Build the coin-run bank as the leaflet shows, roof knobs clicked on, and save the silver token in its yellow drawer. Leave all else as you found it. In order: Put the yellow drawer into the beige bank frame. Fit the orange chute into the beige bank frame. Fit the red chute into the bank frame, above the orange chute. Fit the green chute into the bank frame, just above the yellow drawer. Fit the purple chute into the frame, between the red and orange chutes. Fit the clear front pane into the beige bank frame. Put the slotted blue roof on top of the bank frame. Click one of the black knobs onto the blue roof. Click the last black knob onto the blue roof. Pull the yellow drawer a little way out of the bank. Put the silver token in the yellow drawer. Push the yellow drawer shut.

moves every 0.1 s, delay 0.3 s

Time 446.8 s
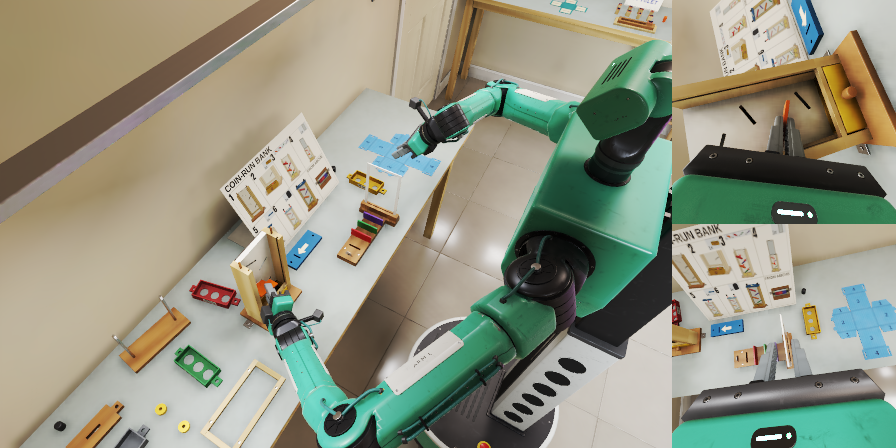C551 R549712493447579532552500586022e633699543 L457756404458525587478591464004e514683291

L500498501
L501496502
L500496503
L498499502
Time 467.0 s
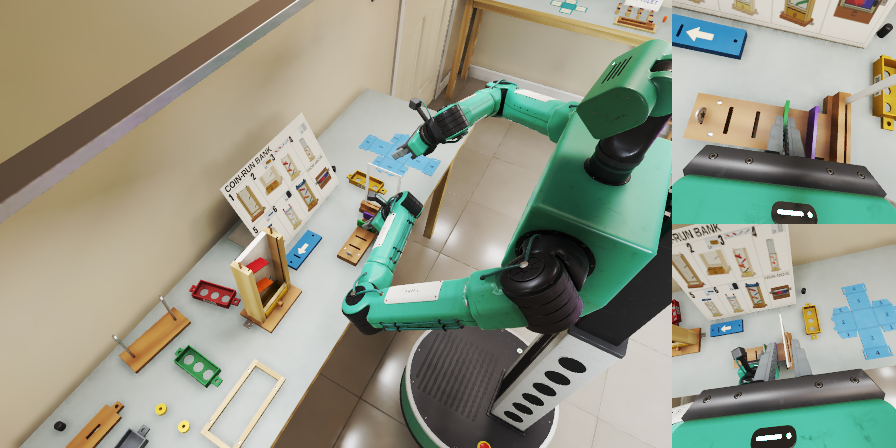C551 R549714493447579532552500585022e633700542 L529779476450581530551501586004e524728373

R500507498 L478483466521470501500
R500503498 L472490456524467501500
L469493452524468502500
L468496450523471502500
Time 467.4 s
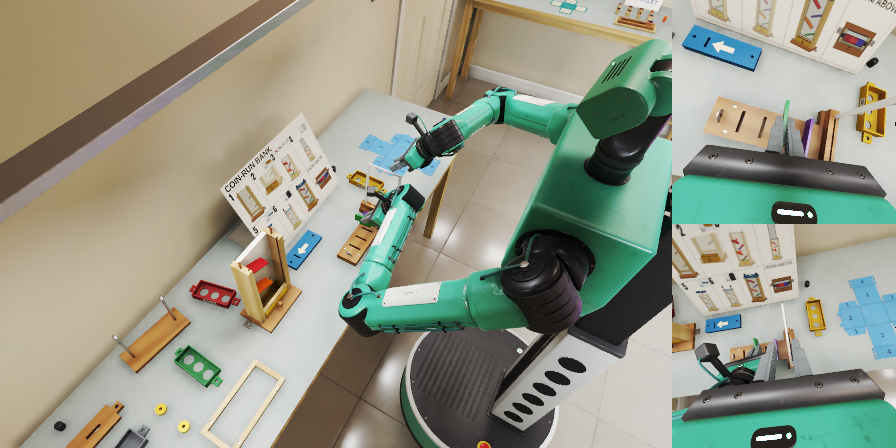C551 R548724491447579532551500586022e634705541 L526768472445578529537491592004e522727369

L469498450522473503500
L469499450522475503500
L469500450522477503500
L468502450522478504500e510501455
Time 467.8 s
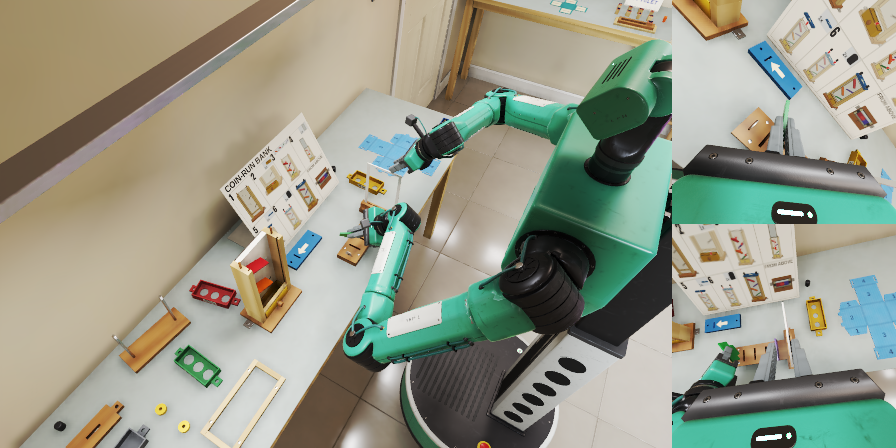C551 R548724491447579532551500586022e635705540 L513765453431568526494459591004e525734350

L468502451522478505500
L468503453524478505500
L467504453525478505500
L465505454527477507500
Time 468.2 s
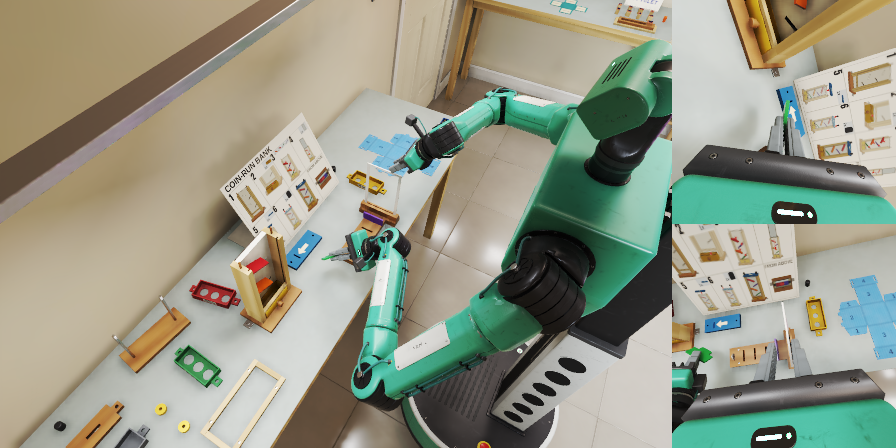C551 R548724491447579532551500586022e635705540 L499765432420557520468433567004e530737329

L464505458530477509500e516503478
L467505466532478510500e515507489
L470504476531479511500e515511501
L480503487524484509500
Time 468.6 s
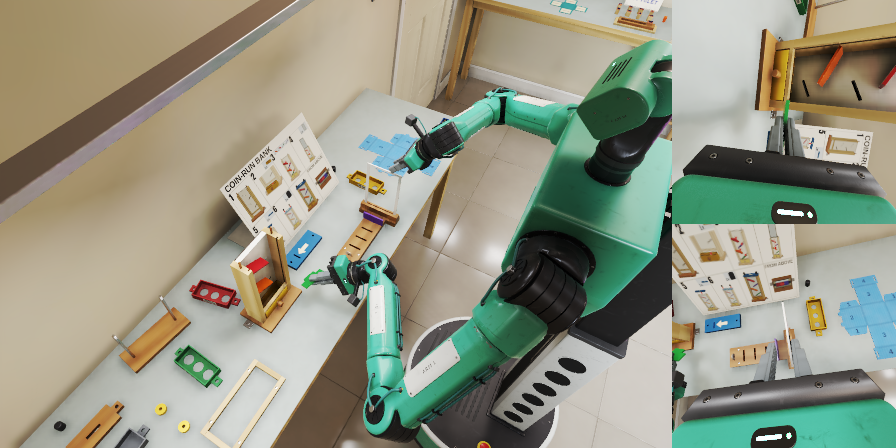C551 R547724491447579532551500586022e635705540 L485767412411545510459413525004e536737314

L489501496516490506500
L495500500510494504500
L497500500506497502500
L499500499503498501500
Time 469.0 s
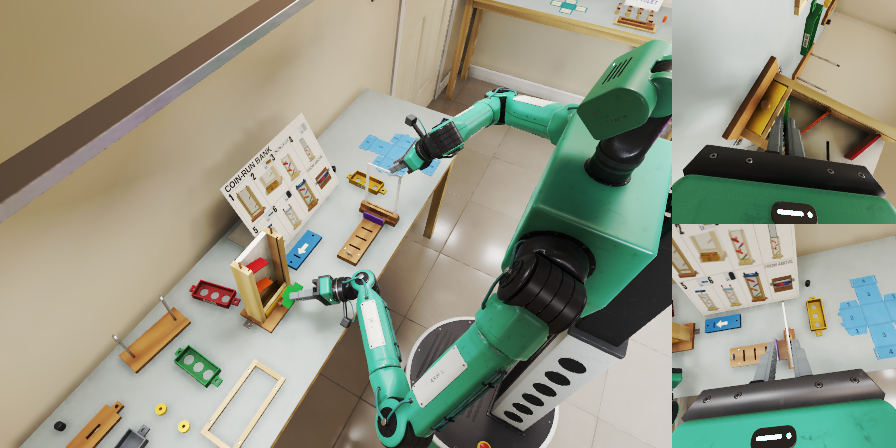C551 R547724491447579532551500586022e635705540 L472769401404529498472407476004e543741312

hold
hold
hold
hold
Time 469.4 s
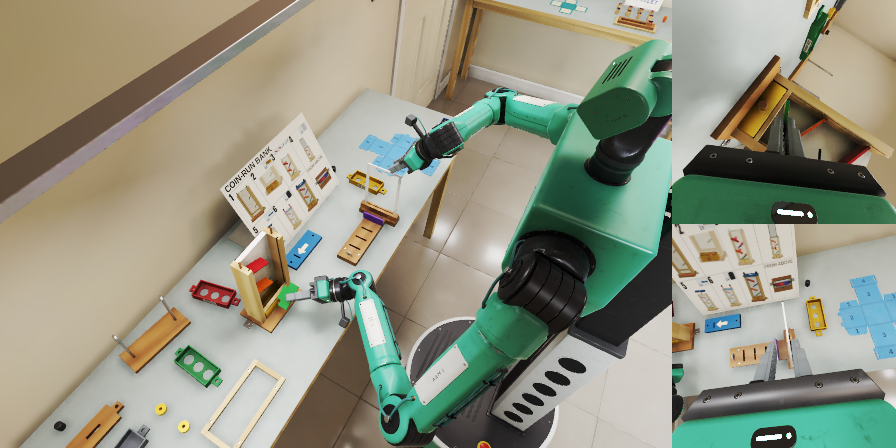C551 R547724491447579532551500586022e635705540 L470770401404526495477409465004e544743314

hold
R501500500 L501499501
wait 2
R501499500
hold
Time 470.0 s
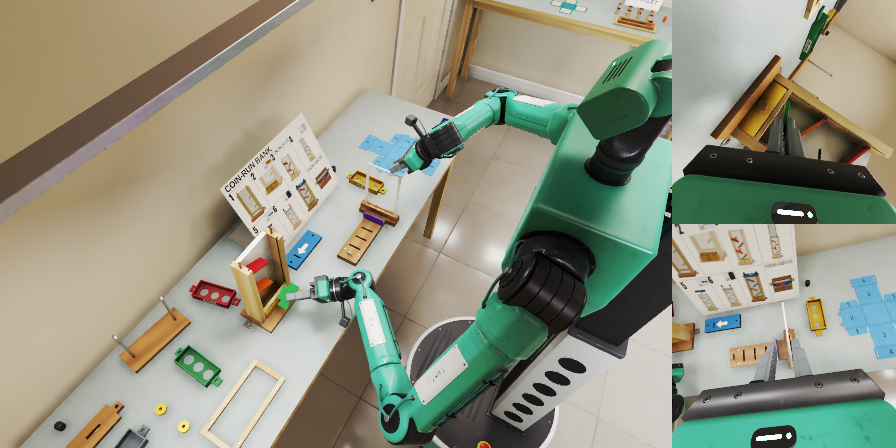C551 R547725491447579532551500586022e635705540 L470770401404526495477409465004e544743315

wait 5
R500511502
R499523505
R499526505
R499520503 L502499500
R500512500
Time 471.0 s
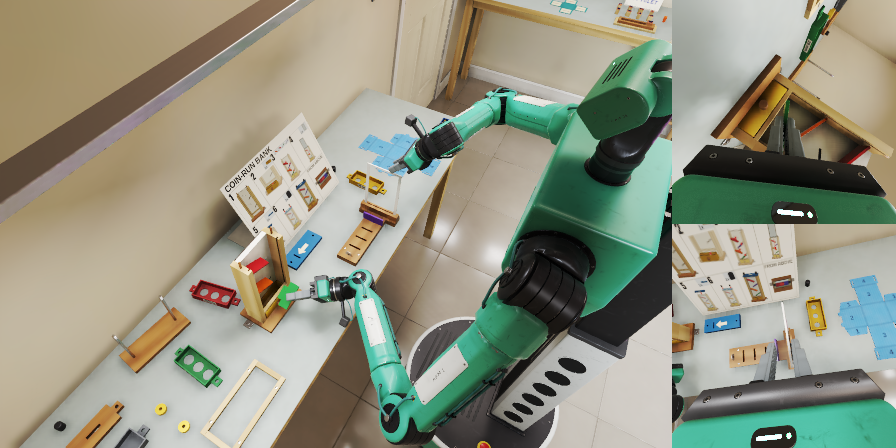C551 R547726492447579532551500586022e636706540 L470770401404526495477409465004e544743315

hold
hold
R500499500500500500478
R500499500
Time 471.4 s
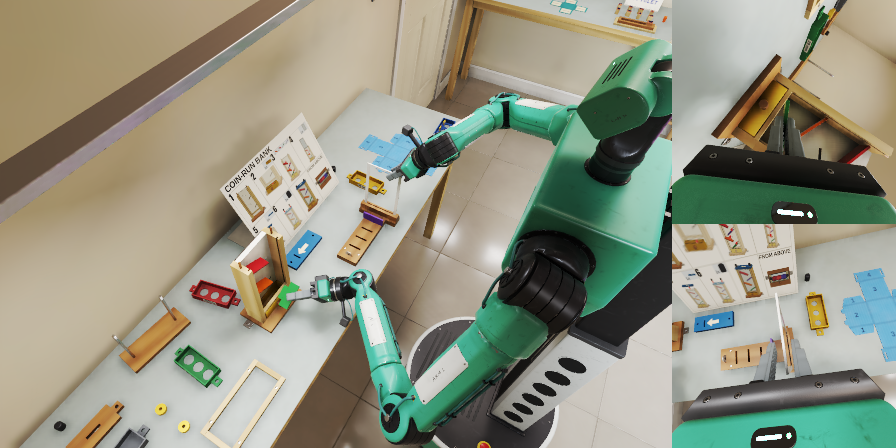C551 R547735493447579532551500586022e639709540 L470770402404526495477409465004e544743315

hold
hold
hold
hold
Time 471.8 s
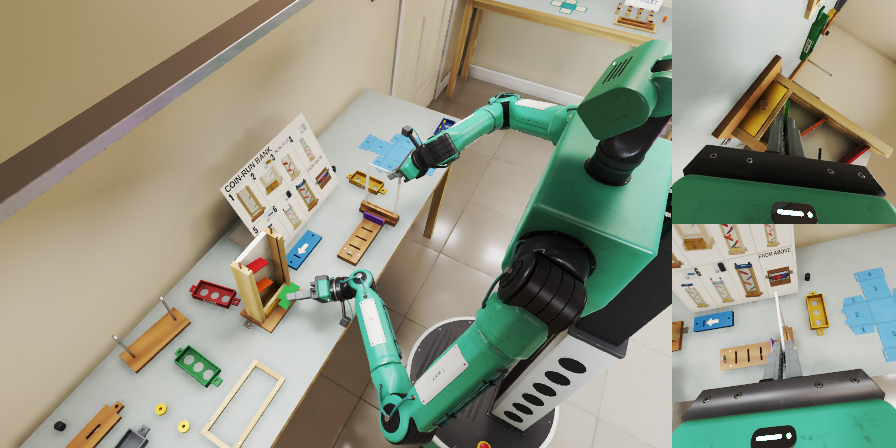C551 R546736493447579532551500586002e639709540 L470770402404526495477409465004e544743315

L494499503
L487498507499499501500
L484498509
L486498509
L490498508
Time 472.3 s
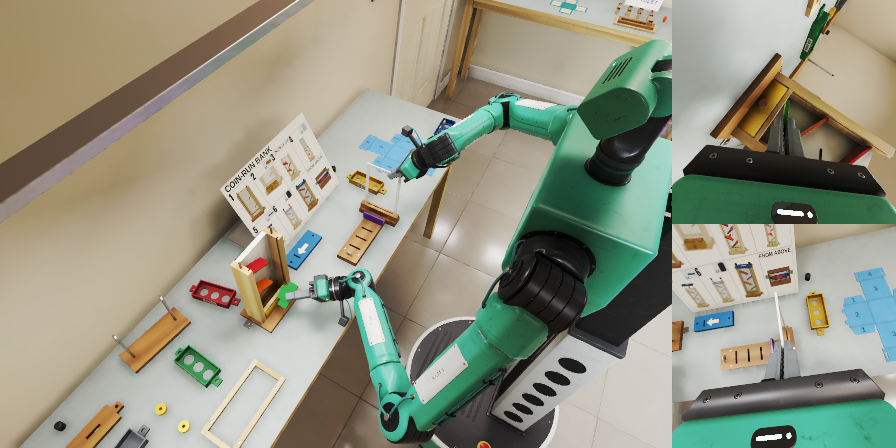C551 R547735493447579531551500586002e639709540 L468770402404526495478409465004e544743316

L492498507
L493498506
L493499504
L496499502
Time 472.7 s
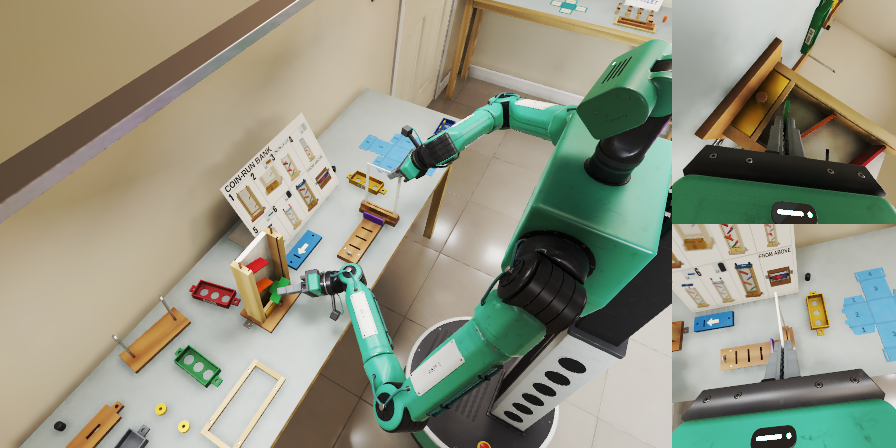C551 R546735493447579531551500586002e639709540 L463769406403525494478409465004e542743321

hold
hold
hold
L500498500
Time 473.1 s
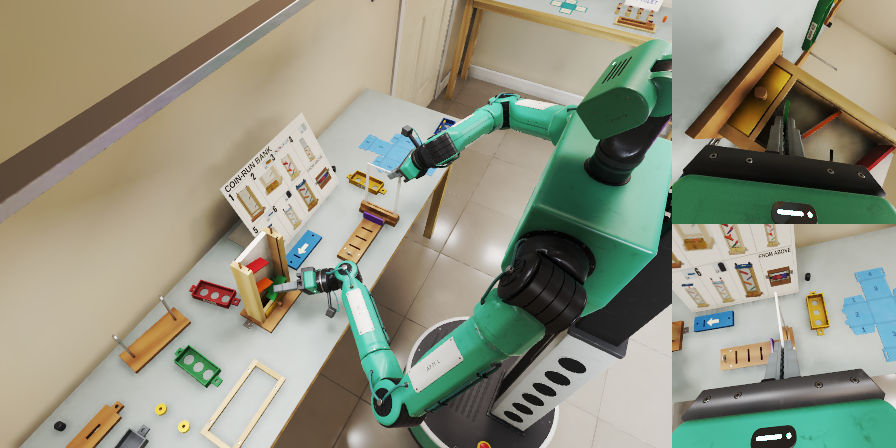C551 R546735493447579531551500586002e639709540 L460769408403525494478409465004e540743324

L499498500
L498497500
L498497500
L499500501
L500502502500500500500
L499502502
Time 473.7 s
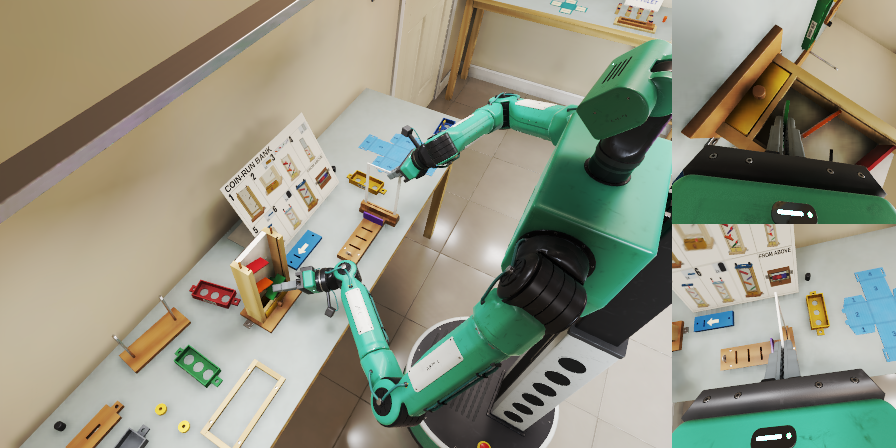C551 R546735493447579531551500586002e639709540 L460769408403525494478409465004e540743324

L497500501
L496498501
L495498502
L495499502
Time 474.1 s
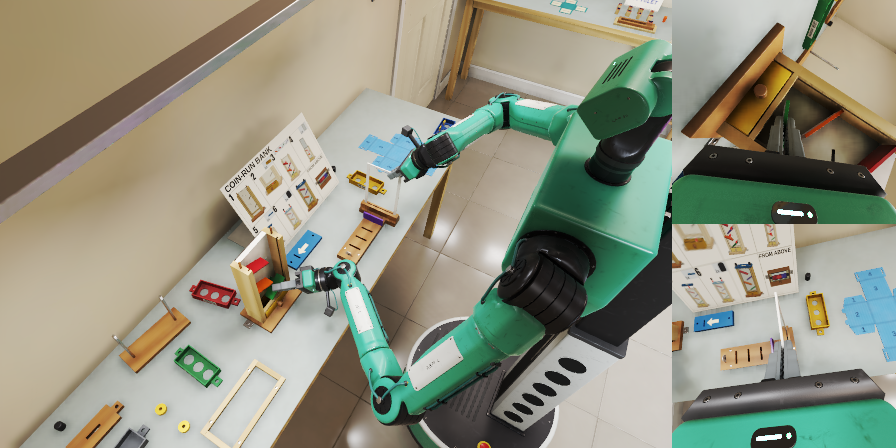C551 R546735493447579531551500586002e639709540 L459770409403525494478409465004e540743325

L496499502
L497499502e495498503
hold
hold
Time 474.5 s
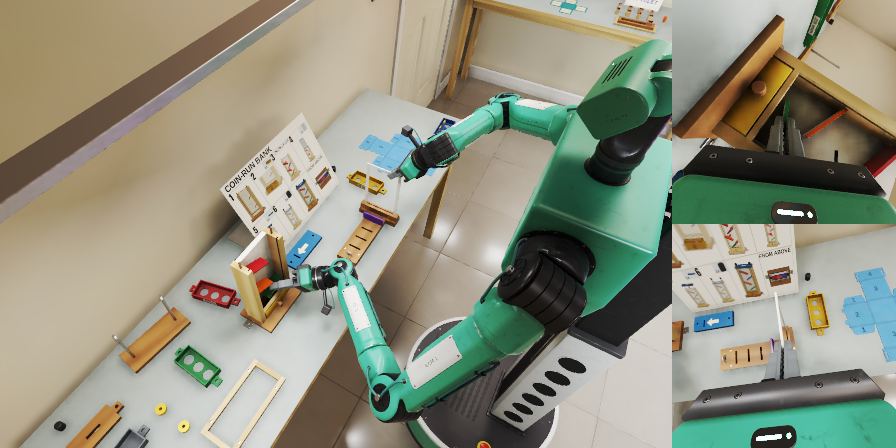C551 R546735493447579531551500586002e639709540 L457769410404526494478409466004e539743326

hold
hold
L501499500
hold
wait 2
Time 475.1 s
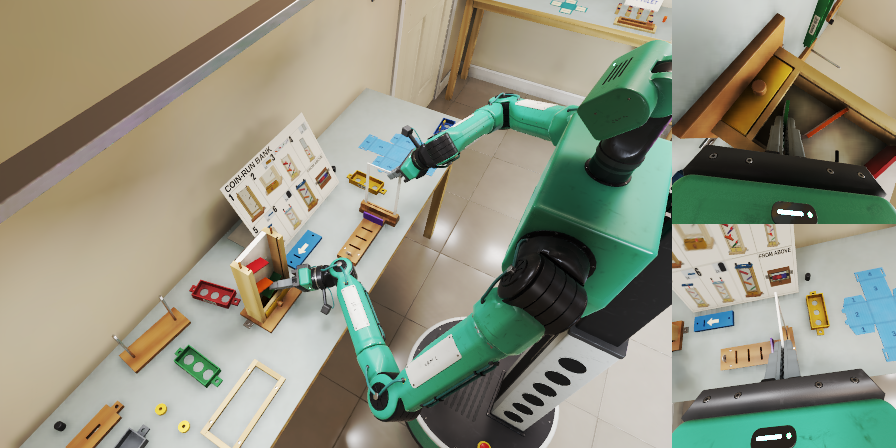C551 R547735493447579531551500586002e639709540 L457769410404526494478409466004e538743326

hold
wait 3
R501489499 L501499499500500500515
R501478499
R501473499
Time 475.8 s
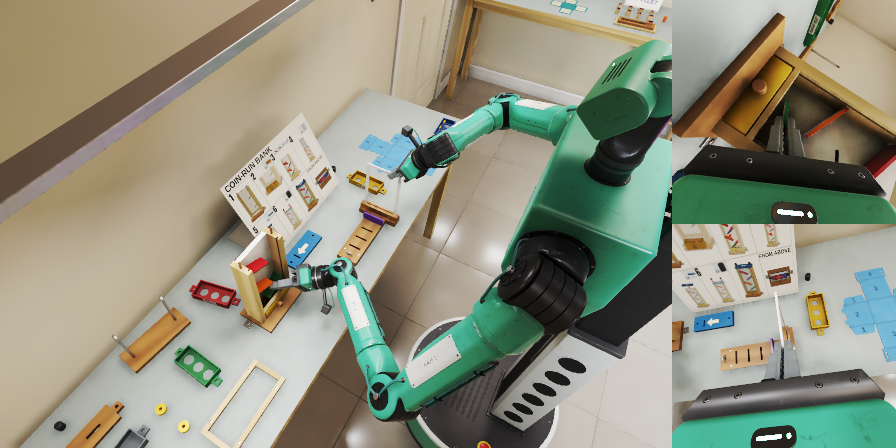C551 R546735493447579531551500586002e639709540 L457769410404526494478409465004e538743326

R501472499
R501466499
R499459500500499500500 L502498500
R492454498500492500500 L509497501
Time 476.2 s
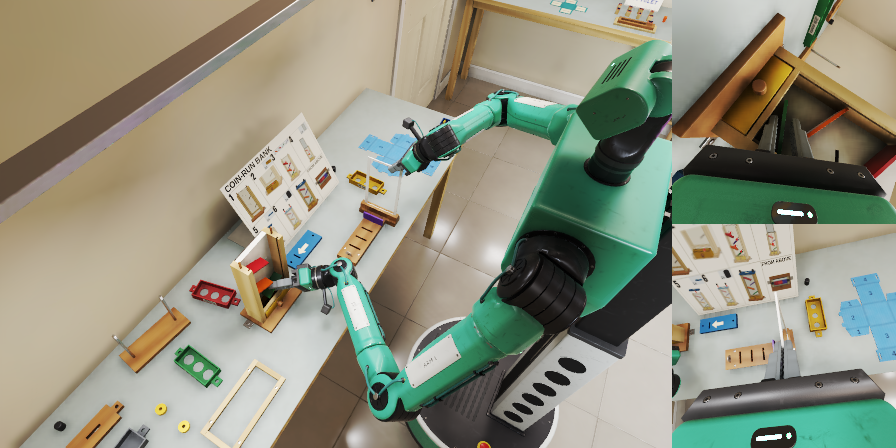C551 R547727493447579531551500586002e637707540 L457769410404526494478409465019e538743326

R484452496500484500500 L518495500
R477452495500480499500 L526495496
R473453495500479499500 L531495492498501499500
R469455494500479500500 L537496498490507496500
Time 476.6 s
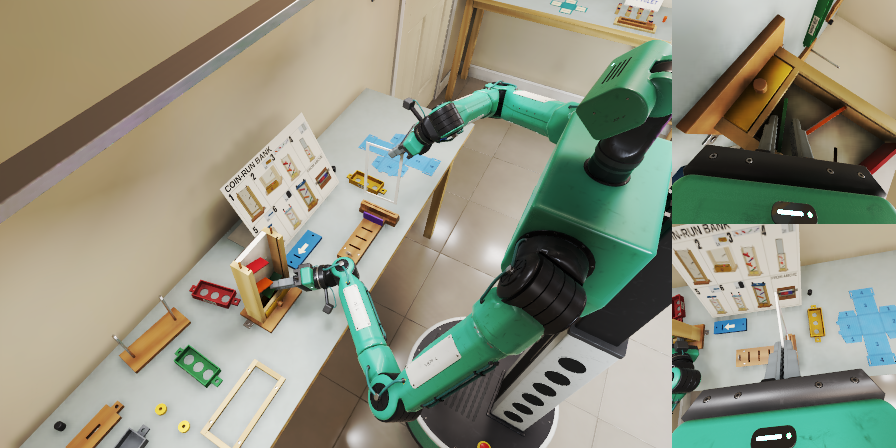C551 R544710493445579527544500590002e632700542 L459769411404526494478409465019e539743326

R468457494500480500500 L542495508480513492500
R467458494500481500500 L544493522474517491500e491494500
R466458495500481500500 L543492533472519491500e486495514
R465460495501481500500 L541492541473519491500e486498525
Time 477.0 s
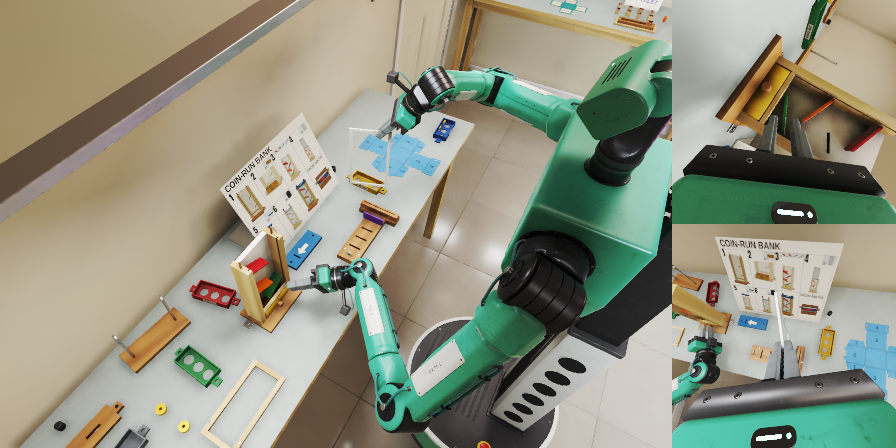C551 R532691491441580509515500599002e624690543 L473767410404529498472407476019e543744321

R465460494501481500500 L539493544474519492500e488500532
R465460493500480500500 L538492545476519494500e489499537
R465460493500478499500 L538493545478519495503e489499540
R466461494501477499500 L537494546479519495500
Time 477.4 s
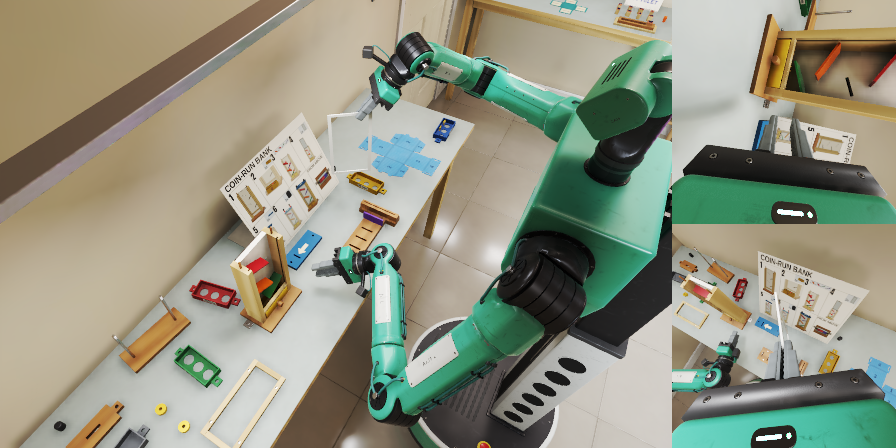C551 R517674489442581493487500599002e613680540 L491764424410543509459411522019e538742324

R469464494501476500500 L535495546479520495500
R478473495501480500500 L534495546479520496500
R487482496500485500500 L535496547479521497500
R494489498500491501500 L535497548478523497500
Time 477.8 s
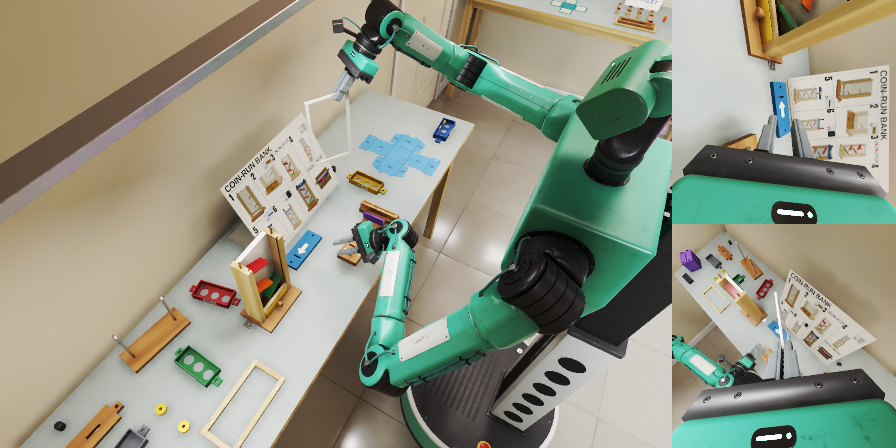C551 R502658486449582475456500590002e599669532 L506762443418554517465428560022e534742341

R498494499500495501500 L534499548478525497500
R500496499 L532502547477528497500
R500497499500499500500 L531506545475531498500
L527510538475533498500
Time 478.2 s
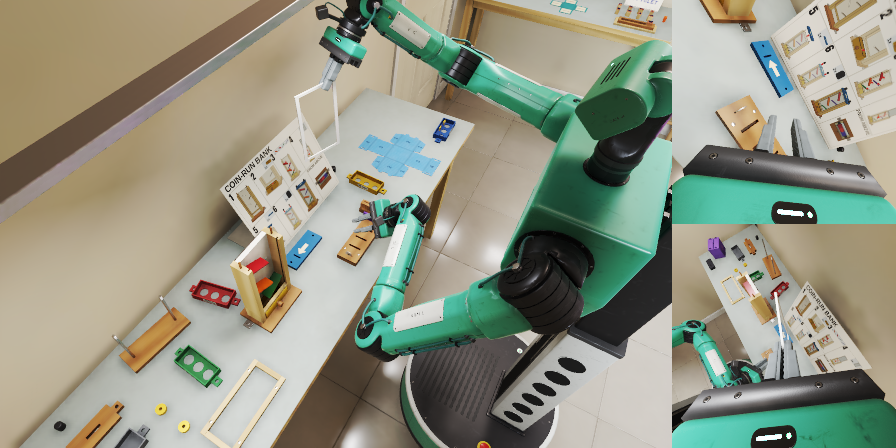C551 R496651485454582465439500579002e592662526 L521761463428565524486453587022e532740361

L521513529477532498500
L512512516483526499500
L506509506489518499500
L503506501494511499500
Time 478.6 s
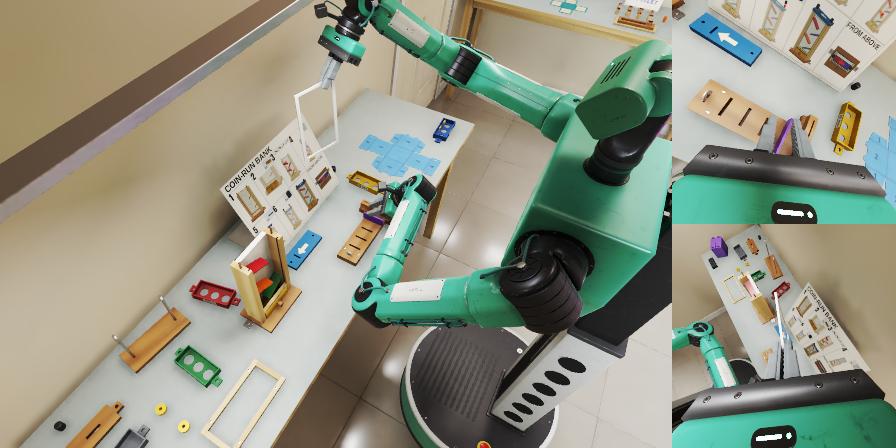C551 R495651486455582464438500578002e591661526 L533764481442576528528486595022e530732379

L502503500497506500500
R501499498 L501501499498503500500
hold
hold
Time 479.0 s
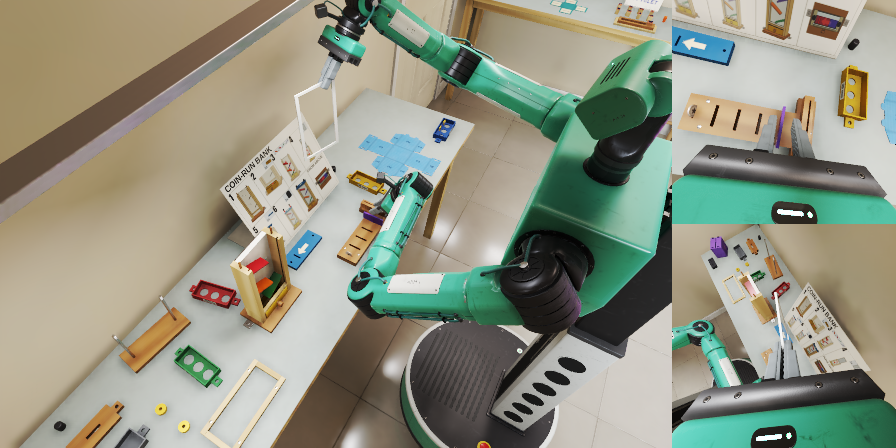C551 R495651486455582464438500578002e591661526 L535768484450581530550500586022e527727382

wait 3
R501498498
L500499498
hold
R501499498
hold
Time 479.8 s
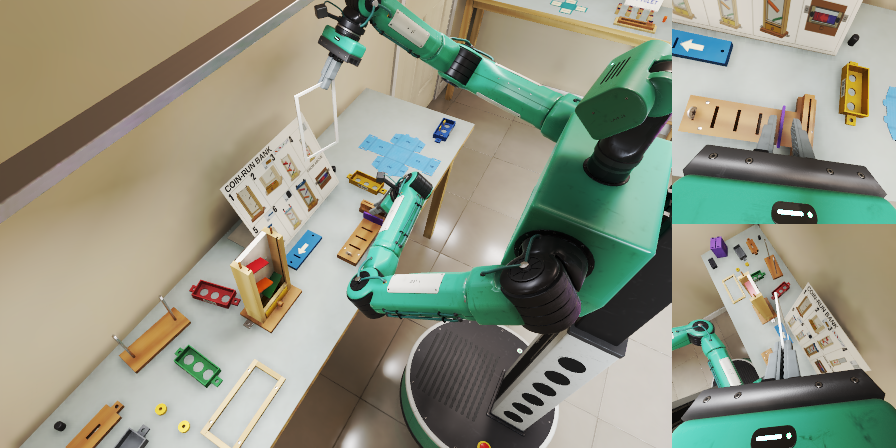C551 R496651485455582464438500578002e591661526 L535769484450582529552501586022e527727383

hold
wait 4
L499508500
L498516501
L498520500
